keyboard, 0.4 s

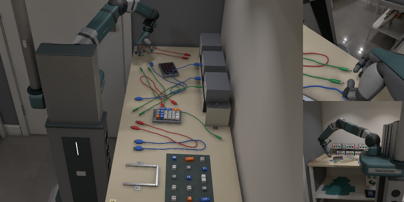R -28 1111 1922, 34 84 -43, -94 30 -17, 11, tips 18 28 106, 17 66 107, 6 43 74. Base. Camera 1184, 0 60 80, 100 0 0

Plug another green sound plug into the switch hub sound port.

> a7 f22 s26 q14 j15
